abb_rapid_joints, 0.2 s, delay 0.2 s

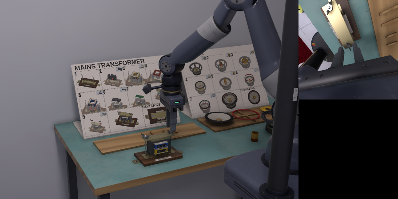R joints -32 34 97 0 49 129, 410 220 113, -1 0 -100, 99 -13 0, 26. Torso joints 505. Base. Camera -784 857 689, 86 -40 -33, -42 -91 0
MoveAbsJ [-32.0,33.9,96.9,0.2,49.4,129.3], vmax, fine, tool0;
g_MoveTo 26.2;
Set_torso [505.0];
Set_base [0.0,0.0,0.0];

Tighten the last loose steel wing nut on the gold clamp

MoveAbsJ [-32.9,31.3,95.4,-0.4,53.3,89.1], vmax, fine, tool0;
g_MoveTo 30.3;
Set_base [0.0,0.1,0.0];
